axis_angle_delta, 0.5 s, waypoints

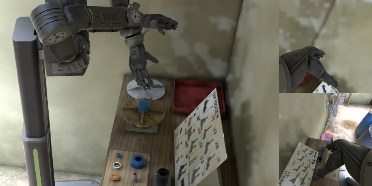R 339 -316 502, 62 12 -77, -32 -86 -39, 81, tips 13 -10 103, 18 89 104, 3 90 105, -11 90 102, -24 88 86. L 451 -20 513, 72 -63 -29, -66 -75 -1, 81, tips 13 10 103, 18 -89 104, 3 -89 105, -11 -90 102, -24 -88 86. Base. Camera 93 -1470 1279, 14 79 -59, 99 -13 6

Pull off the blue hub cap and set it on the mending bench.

right position: -0.1 0.0 0.0; rotation: -0.66 -0.75 0.03 0.1
left position: -0.1 0.0 0.0; rotation: -0.60 -0.80 -0.09 0.1; gripper: 6.2; index: -0.4 0.0 0.0; middle: 0.1 5.2 -4.0; ring: 0.2 5.6 -4.3; little: 0.6 5.7 -2.8
base: 0.0 0.0 0.0
